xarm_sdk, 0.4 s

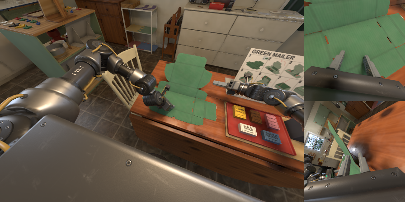R 696 -196 861, 35 90 -28, 57 -44 -69, 24. L 508 44 768, 54 -38 -75, -58 -82 0, 56. Base. Head 20 55. Camera 114 25 1319, 55 20 -81, 34 -94 0
right.set_servo_cartesian([696.0, -196.5, 860.7, -111.9, -41.7, -6.1])
right.set_gripper_position(185)
left.set_servo_cartesian([508.4, 43.7, 768.1, -180.0, -41.7, -35.2])
left.set_gripper_position(431)
base.move(0.0, 0.0, 0.0)
head.move(20.1, 54.5)

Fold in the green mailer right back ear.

right.set_servo_cartesian([696.3, -197.9, 819.2, -123.5, -15.9, -7.4])
left.set_servo_cartesian([508.4, 43.6, 752.2, -180.1, -40.0, -35.6])
